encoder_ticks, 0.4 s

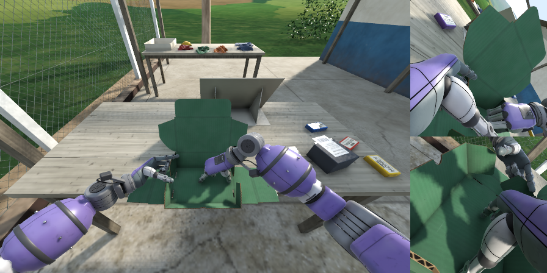R joints 63 29 -46 97 72 -75 -47, 455 -36 793, 1 1 -100, -1 100 1, 70, tips 15 -12 123, 15 102 125, 6 44 74, -10 40 66. L joints 31 50 -29 102 141 -25 -3, 464 115 871, 0 -100 -4, -98 -1 17, 71, tips 15 12 123, 18 -105 124, 6 -44 75, -10 -41 66. Torso joints 406. Base. Head 0 43. Camera 176 0 1291, 73 0 -68, 0 -100 0
2770,2381,1526,3152,2867,1193,1511,70,15,-12,123,15,102,125,6,44,74,-10,40,66,2397,2620,1715,3210,3649,1766,2012,71,15,12,123,18,-105,124,6,-44,75,-10,-41,66,406,0,0,2048,2047,2537

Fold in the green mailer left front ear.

2767,2379,1521,3141,2864,1194,1504,55,15,-8,124,16,91,127,6,44,75,-10,40,66,2314,2601,1773,3239,3640,1754,1972,72,15,12,123,12,-108,122,6,-44,75,-10,-41,66,405,0,0,2048,2047,2537
